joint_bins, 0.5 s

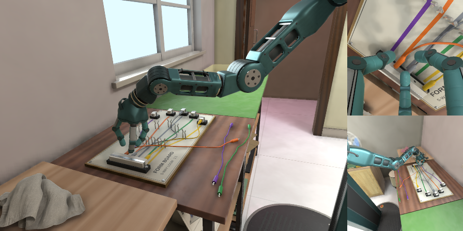R joints -51 43 58 -28 -56 -142, 519 449 60, 19 10 -98, -92 -32 -21, 36, tips 0 -27 153, 23 13 152, -22 13 152. Torso joints 627. Base. Camera 11 852 400, 58 -73 -37, -80 -60 -7

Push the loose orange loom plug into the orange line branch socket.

123 88 228 118 51 139 61 128 128 128 128 128 128 128 128 128 128 128 128 128
